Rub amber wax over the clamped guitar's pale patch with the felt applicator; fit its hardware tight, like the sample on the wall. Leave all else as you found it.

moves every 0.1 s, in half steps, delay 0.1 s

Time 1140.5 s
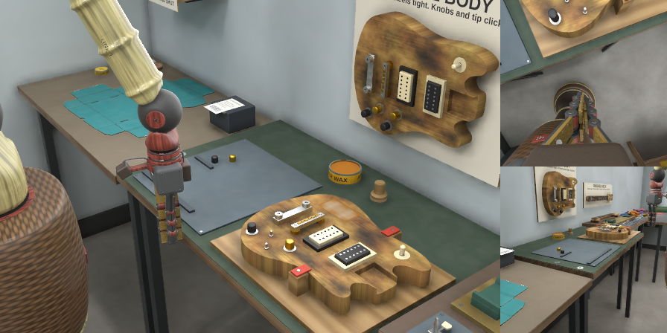C529 R455688518500600500531500405000e401530522

hold
hold
hold
hold
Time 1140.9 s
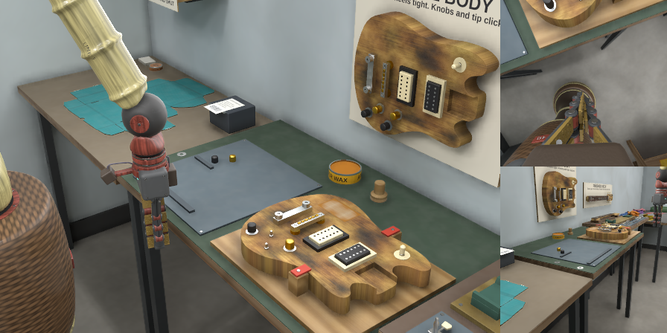C529 R451688515500600500531500405000e396530519

hold
hold
hold
hold
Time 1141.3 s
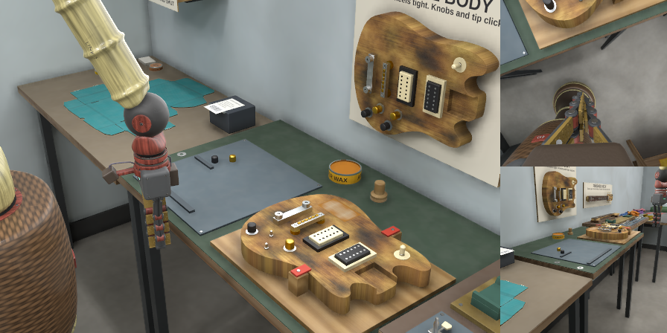C529 R451688515500600500531500405000e396529519

hold
hold
hold
hold
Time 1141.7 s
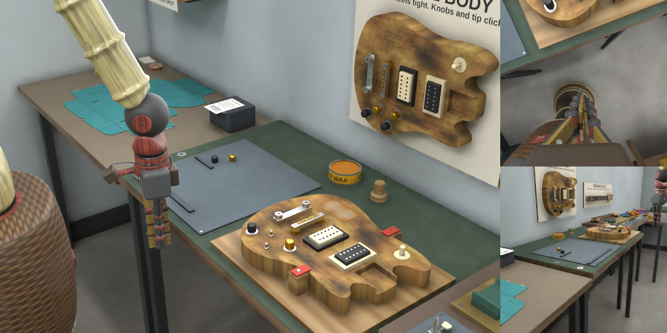C529 R451688515500600500531500405000e396530519

hold
hold
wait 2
R494498510500496500540
R489500528500490500540
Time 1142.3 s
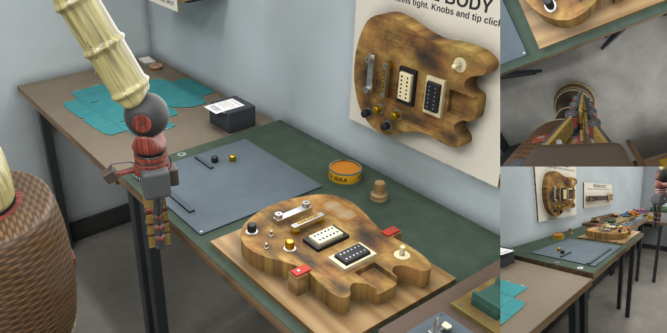C529 R451688515500600500531500405000e396530519

R481506554500478500540
R475510578500468500540
R468514602500462500540
R463516615500456500540
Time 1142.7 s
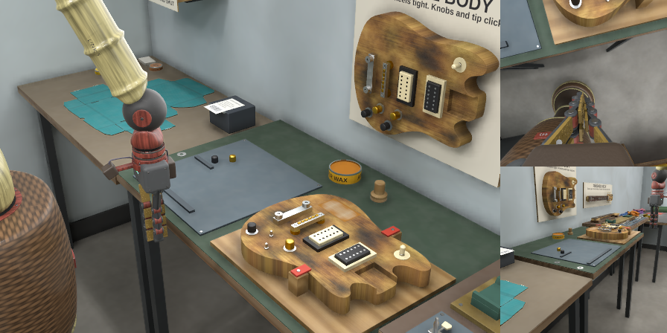C529 R448689526500600500545500411002e396530524

R460516620502452501540
R462516621503452502540
R462516621504452500540
R462516621504452500535
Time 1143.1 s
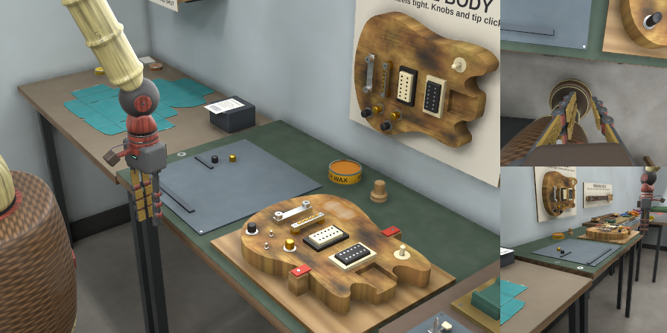C529 R441693552500600498572499431035e396531536

R462516621503452502500
R462516621503452502500
R463516619503452502500
R463516619503454502500
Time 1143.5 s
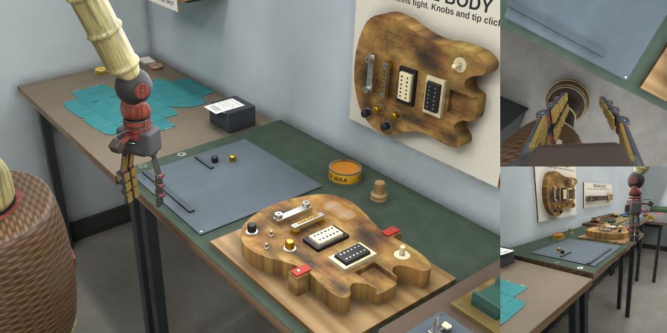C529 R433697578500600498592499460070e395535551

R463516619503454502500
R463516619503452502500
R463516619503452504500
R465516620503452504500
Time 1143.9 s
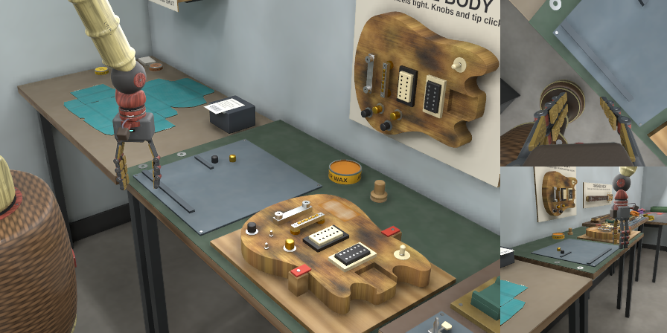C529 R426702605500600498600500494070e394541567

R465516620503452502500
R465516620503452502500
R464516617503454502500
R468518610503456502500
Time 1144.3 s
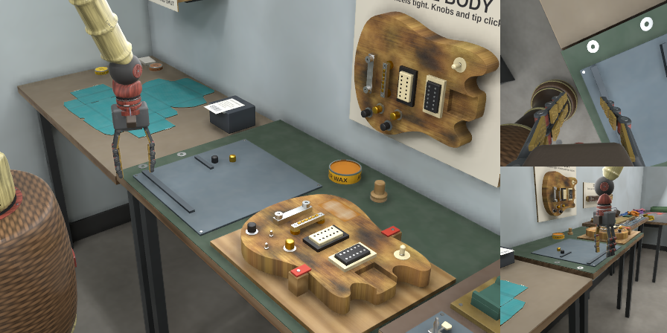C529 R418706631499600498595502530070e391548583

R473520590503464502500
R480518569503474502500
R487514539503484502500
R496508516504492500500
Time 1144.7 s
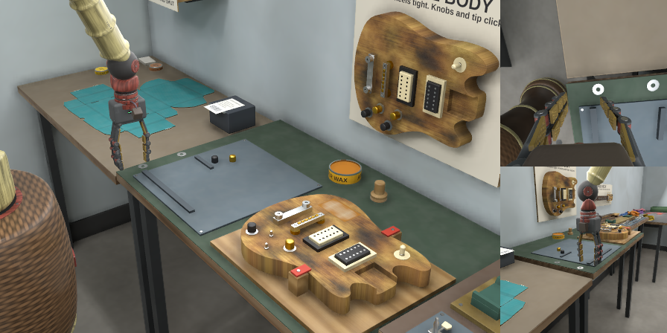C529 R413711651499600498584503554070e388557595

hold
hold
R500496500
R500498500500500500500
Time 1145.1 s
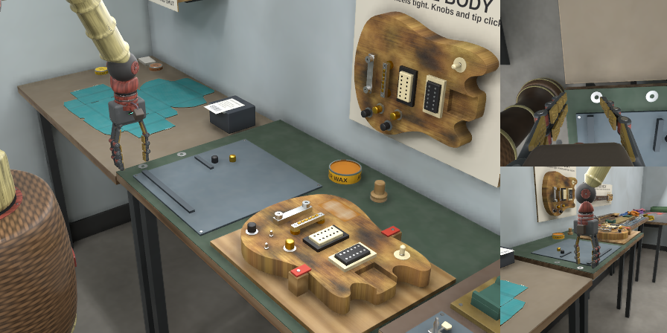C529 R412712654499600499582502557070e388558596

hold
hold
hold
hold
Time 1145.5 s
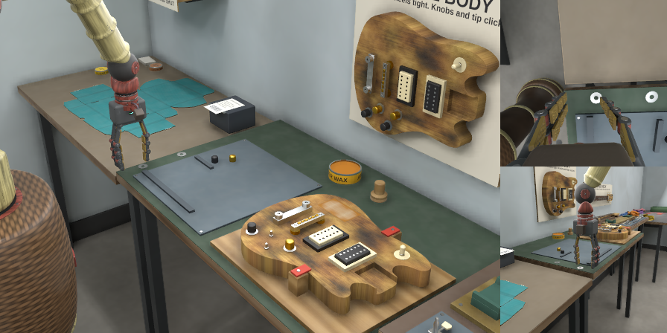C529 R412712654498600499582502557070e388559596

hold
hold
hold
R500494496
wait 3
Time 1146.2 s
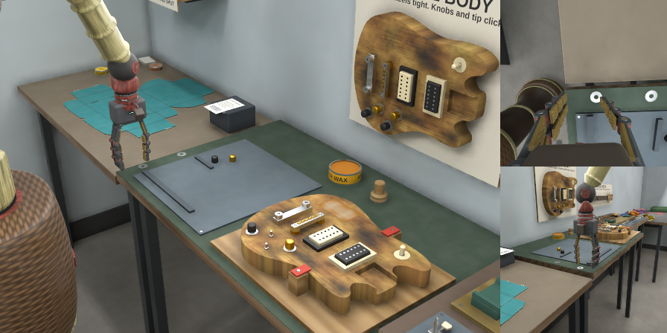C529 R412712654498600499582502557070e388558596

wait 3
R497500496
R495504497
R493508496
R495510497
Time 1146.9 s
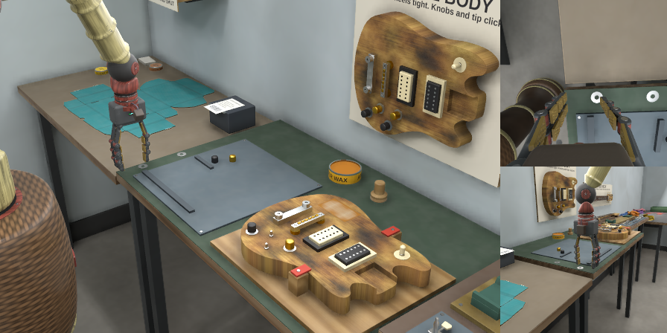C529 R412713653498600499582502557070e388559596

R497510496
R497510496
R497508496
R497506496
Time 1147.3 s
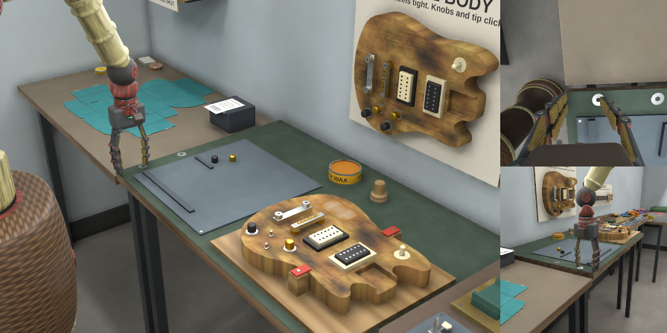C529 R411716653499600499582502557070e388561597

R499502497
R499502497499500502500
hold
hold
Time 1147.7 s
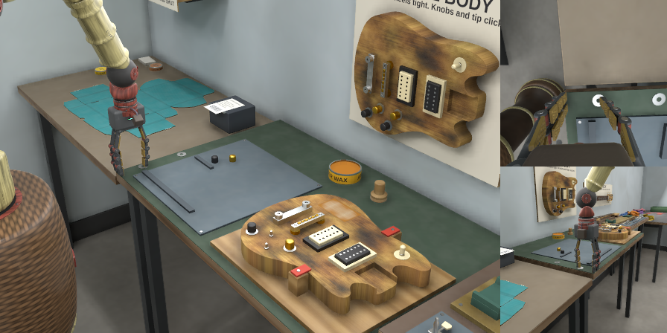C529 R411716654499600499582502557070e389561598

hold
R494502494
R493502492
R490502490
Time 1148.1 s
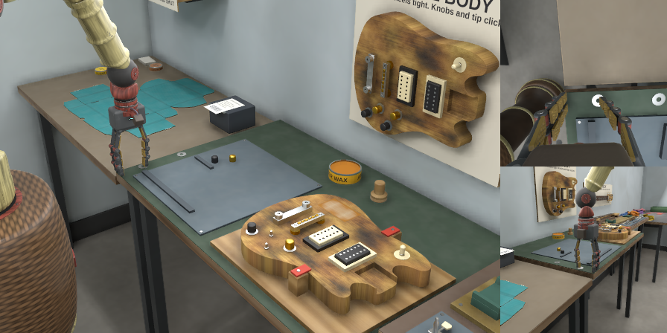C529 R412716654499600499582502557070e388561598

R484502487
R482502483
R482502483
R482502483
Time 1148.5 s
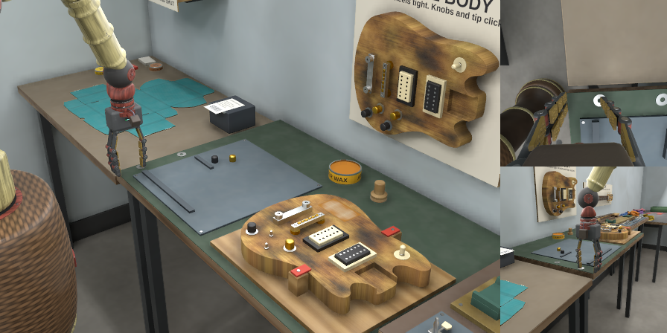C529 R409716652499600500582501557071e387560597

R482502483
R483502481
R482502483
R482502483
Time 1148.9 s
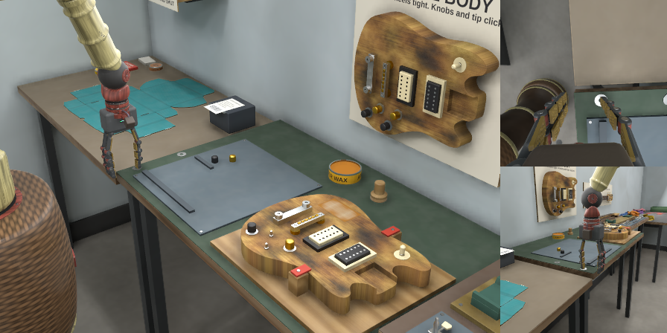C529 R406716650499600500582501557071e386559596

R484502484
R487502486
hold
R495502493
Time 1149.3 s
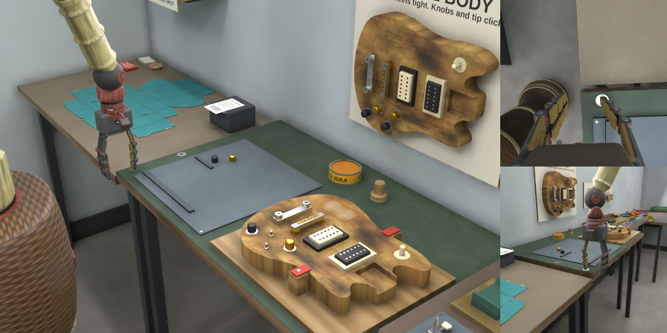C529 R404716648499600500582501557071e384558596

hold
hold
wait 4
R497494496500500500500
R498492495499500502500
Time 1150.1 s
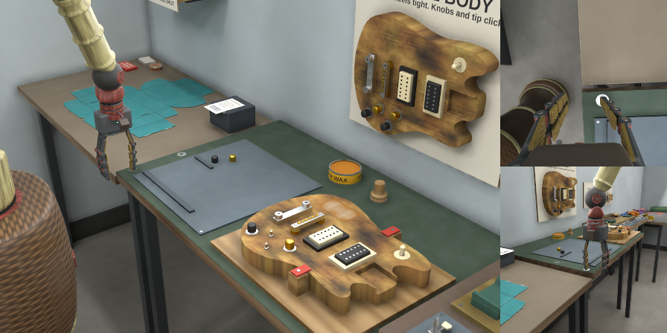C529 R403716648499600499582501557071e384558596

R503490499
R508488502
R509490505499500502500
R509494505
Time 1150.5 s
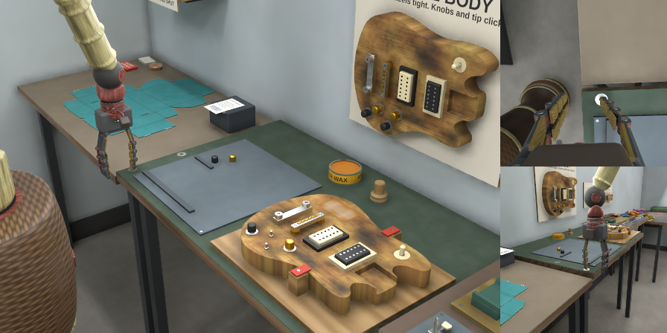C529 R404715648498600499582502557070e384558595

R505502503
R500508500
R499508497
R499504497
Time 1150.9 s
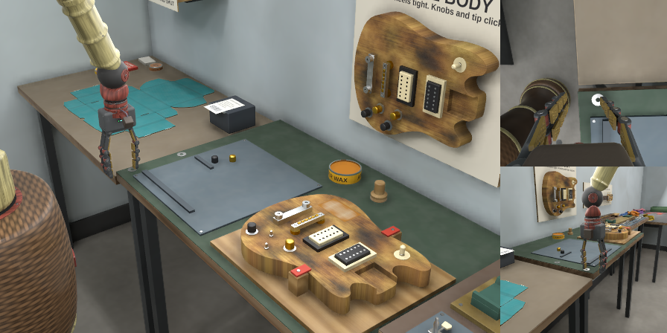C529 R405716649497600498582503557070e385559596

R497504496
R497504496
hold
hold
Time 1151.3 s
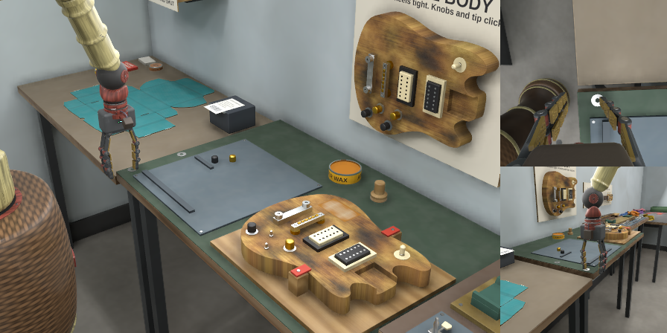C529 R405716649498600499582502557071e385559596

hold
R494502494
hold
R491502491
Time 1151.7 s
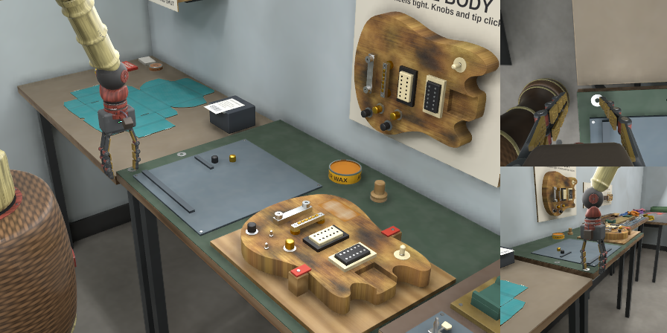C529 R405716649498600499582502557071e385559596

R488502489
R486502488
R484502487
R485502485
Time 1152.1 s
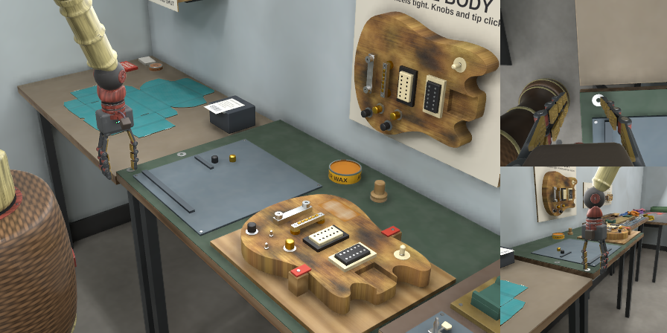C529 R404716649499600499582502557071e384558596

R487502486
R487502486
R485502485
R485504485
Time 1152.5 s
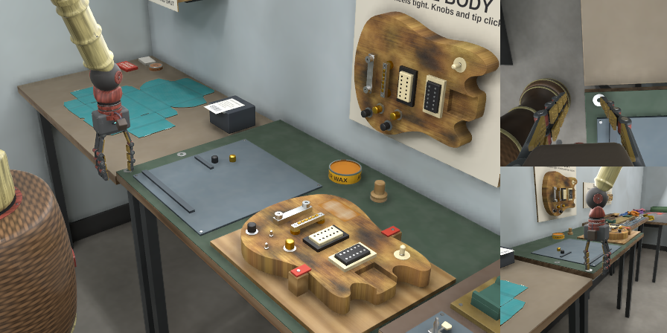C529 R401716647498600499582502557071e383558595

R487502486
R487502486
R487502486
R487502486
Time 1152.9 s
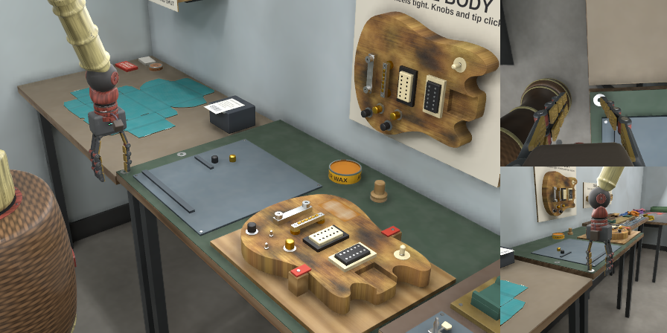C529 R399716645498600499582502557071e382557595

R487502486
R488502489
R491504491
hold
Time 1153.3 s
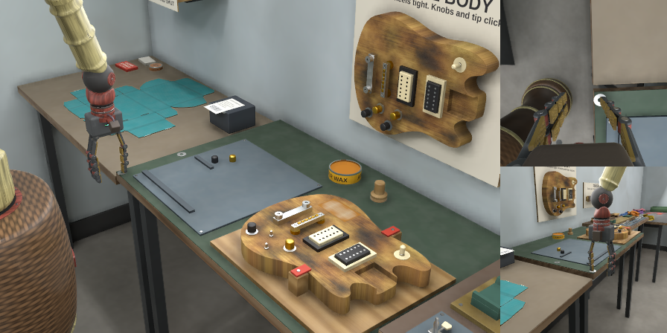C529 R397716644498600499582502557071e381556594

hold
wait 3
R495502493
hold
R493502492
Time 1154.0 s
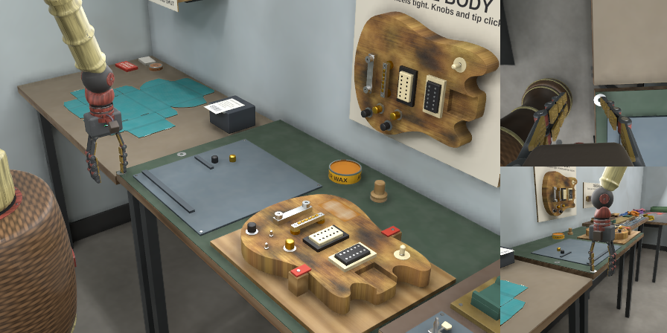C529 R397716644499600499582502557071e381556594

R491502488
R491502488
R492502489
hold
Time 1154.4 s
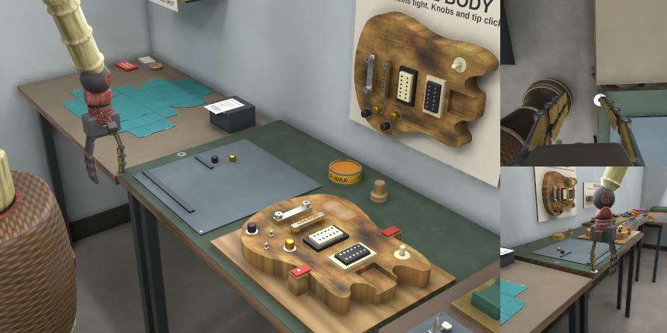C529 R396716643498600499582502557071e380556594

hold
R497502494
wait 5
R497494496
R498492495
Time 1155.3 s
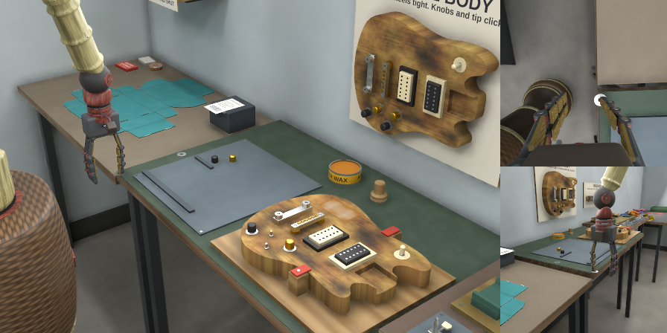C529 R395716643498600499582502557071e380556594

R500480496
R500470496500500500500
R499462497504500493500
R499464497509500484460
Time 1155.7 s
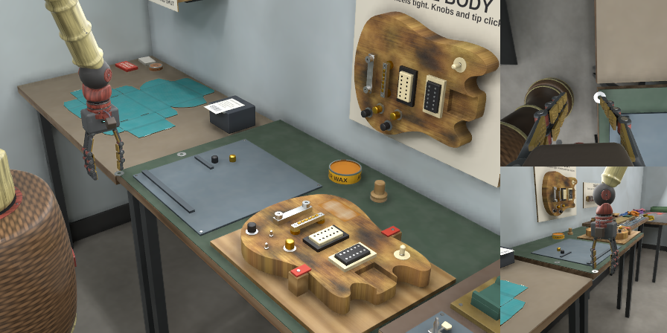C529 R395712642498600499582502557070e380553592

R499472497515500477460
R497484498519500474460
R497492498520500472500
R497496498521500471500
